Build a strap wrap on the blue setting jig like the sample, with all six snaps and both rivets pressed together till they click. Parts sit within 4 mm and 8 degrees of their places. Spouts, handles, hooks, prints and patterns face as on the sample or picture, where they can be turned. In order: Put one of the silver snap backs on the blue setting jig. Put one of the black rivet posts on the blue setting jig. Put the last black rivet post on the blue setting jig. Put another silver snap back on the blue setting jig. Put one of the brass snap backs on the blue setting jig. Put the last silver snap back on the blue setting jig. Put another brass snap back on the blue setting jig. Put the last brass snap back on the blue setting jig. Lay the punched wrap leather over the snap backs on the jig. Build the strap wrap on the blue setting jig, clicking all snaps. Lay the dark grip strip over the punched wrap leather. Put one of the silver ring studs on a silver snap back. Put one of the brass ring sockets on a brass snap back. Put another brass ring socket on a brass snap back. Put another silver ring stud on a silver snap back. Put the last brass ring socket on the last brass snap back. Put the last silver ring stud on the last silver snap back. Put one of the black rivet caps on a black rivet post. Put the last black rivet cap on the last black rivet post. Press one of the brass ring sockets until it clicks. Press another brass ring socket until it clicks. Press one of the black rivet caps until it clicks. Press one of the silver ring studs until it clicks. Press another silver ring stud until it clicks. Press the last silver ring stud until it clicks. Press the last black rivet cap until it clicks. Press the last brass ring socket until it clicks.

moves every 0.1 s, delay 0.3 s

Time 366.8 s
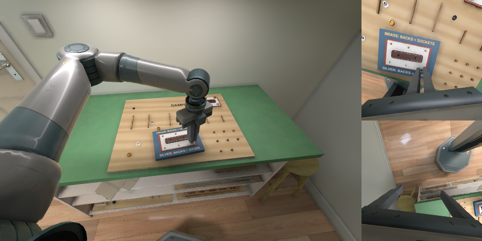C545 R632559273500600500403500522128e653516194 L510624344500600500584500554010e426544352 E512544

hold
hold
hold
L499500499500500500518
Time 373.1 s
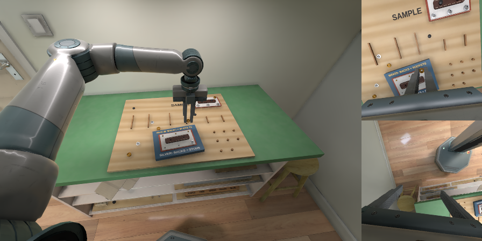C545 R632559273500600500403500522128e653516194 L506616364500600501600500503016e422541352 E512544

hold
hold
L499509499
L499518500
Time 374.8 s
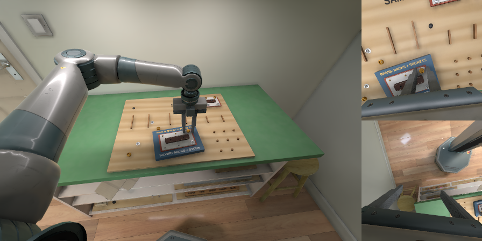C545 R632559273500600500402500522128e653516194 L506626360500600500600500504028e422548352 E512544

L498487499
L491486501500499500500
L481489504
L465493508500498500500e470494493
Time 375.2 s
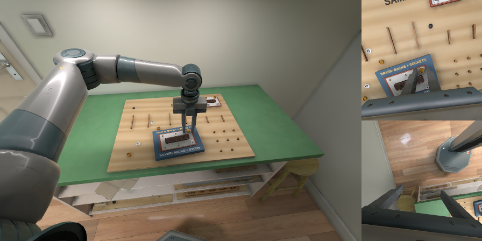C545 R632559273500600500403500522128e653516194 L506625360501600500600499504028e422548352 E512544

L452496512500497500500e460497490
L443498514500496500500e451499486
L441501514500496500500e451502484
L443505514500496500500e455504483
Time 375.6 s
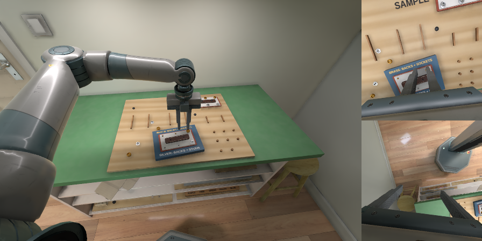C545 R632559273500600500403500522128e652516194 L498622362500600500600500506028e416545351 E512544

L450508512500496501500
L462512509
L474513505
L486510503500499500500
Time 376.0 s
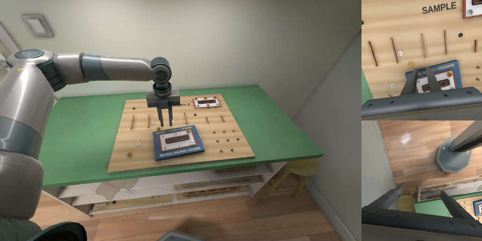C545 R633560273500600500403500522128e653517194 L478623368501600500599499511028e398546345 E512544

hold
hold
hold
L500507499
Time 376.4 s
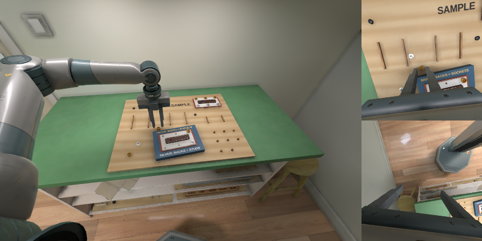C545 R633559273500600500403500522128e653516194 L470627370500600500599500513028e390548342 E512544

L500514499
L500516499
L499512500
hold
hold
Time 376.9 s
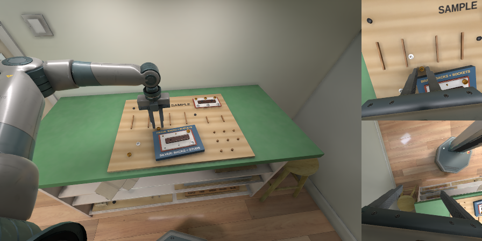C545 R633559273500600500403500522128e653516194 L470629370500600500599500513028e390550342 E512544

hold
L499500499500500500472
hold
hold
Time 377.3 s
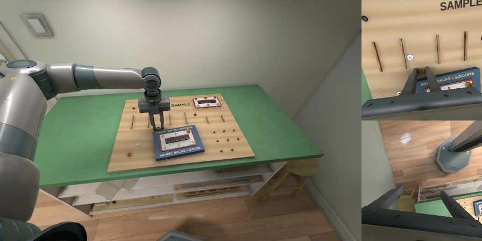C545 R633559273500600500403500522128e653516194 L470633370500600500599500513028e390551342 E512544

hold
L500497499
L500488499
L501477499
L506467495e503483501
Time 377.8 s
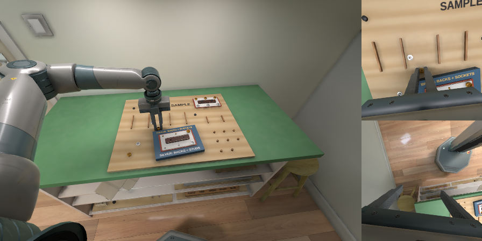C545 R633559273500600500403500522128e653516194 L470633370500600500599500513017e390552342 E512544

L514464490500499500500e511478504
L527468482500497500500
L538476476500495500500
L542486473500495500500
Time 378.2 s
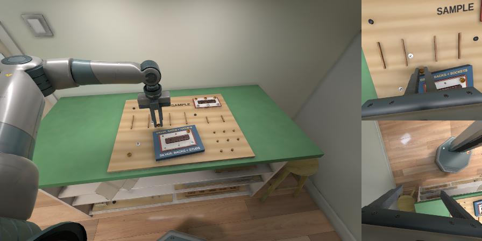C545 R633560273500600500403500522128e653517194 L471625369500600500599500514017e391549342 E512544

L541494474499495500500
L531500480
L520502486500498500500
L509502493
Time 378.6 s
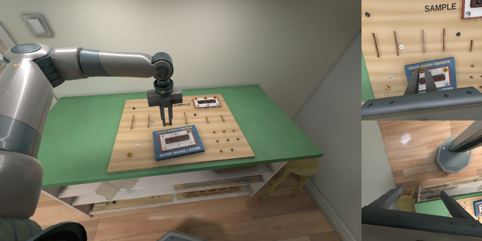C545 R633559273500600500403500522128e653516194 L484617361500600500598500519017e399542345 E512544

L503500497500499499500
hold
hold
L499509499
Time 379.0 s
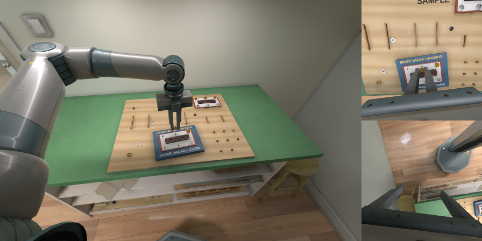C545 R632559273500600500403500522128e653516194 L491618357499600500598500521017e407542348 E512544

L499518500
L499523500e504511502
L499520500
L499513499
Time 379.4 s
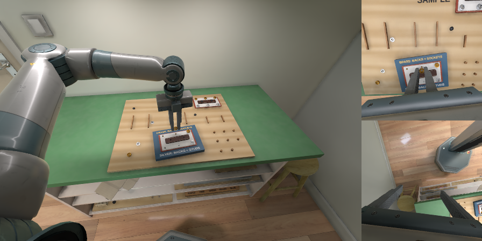C545 R633559273500600500403500522128e653516194 L491619357500600500598500522017e407543348 E512544

L499508498
L499503499
hold
hold
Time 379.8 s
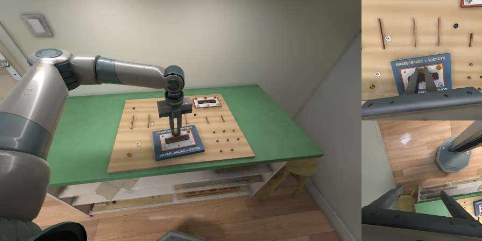C545 R633559273500600500403500522128e653517194 L492626357500600500598500522017e408547349 E512544

L499499500500500500511
hold
hold
hold
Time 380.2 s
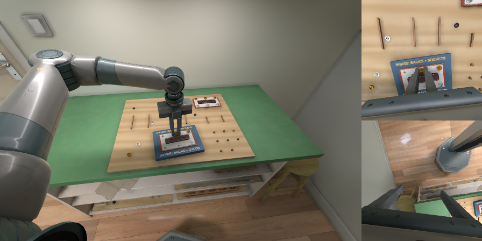C545 R633559273500600500403500522128e653517194 L492627357500600500598500522017e408547349 E512544

L499498499
L499493499
L498487499
L492486498
L483489495
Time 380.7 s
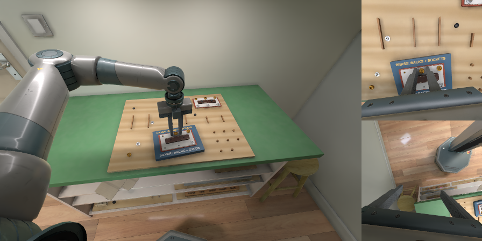C545 R633559273500600500403500522128e653517194 L492626357500600500598500522028e408547349 E512544

L468493491
L456495489
L448497487e453499479
L446498487e449500475
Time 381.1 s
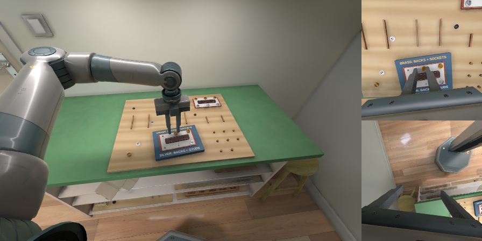C545 R632560273500600500403500522128e653517194 L488622356500600500598500522028e405545348 E512544

L445500486e450500472
L446502486
L449506487
L454509489
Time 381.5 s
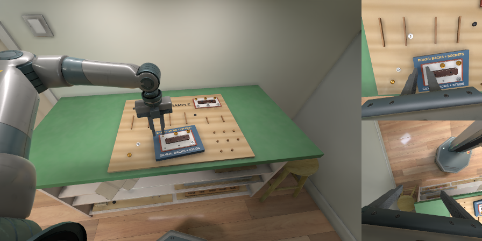C545 R633560273500600500403500522128e653517194 L470622352501600500598499522028e389545341 E512544

L465513492
L477514494
L488510497
L495505498
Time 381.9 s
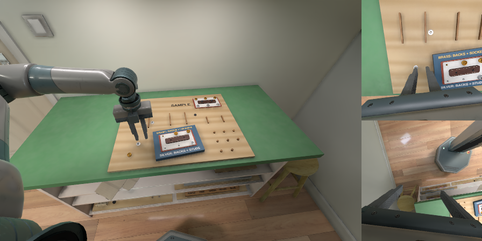C545 R633560273500600500403500522128e653517194 L453624348501600500598499522028e372547330 E512544

hold
hold
L500499499
hold
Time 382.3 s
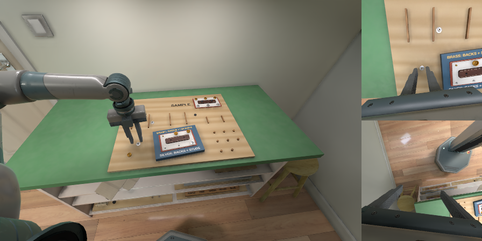C545 R633560273500600500403500522128e653517194 L449628347500600500598500522028e367549326 E512544

hold
L500507500501500500496
L500513500
L500515500
L500511500
L499506500
hold
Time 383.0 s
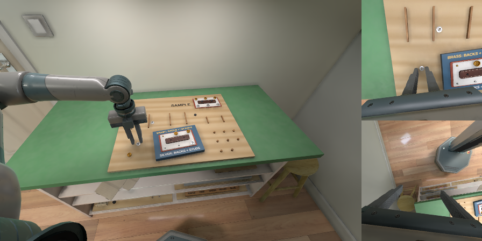C545 R633560273500600500403500522128e653517194 L449630347500600500598500522024e367550326 E512544

hold
hold
L500499499500501500476
hold
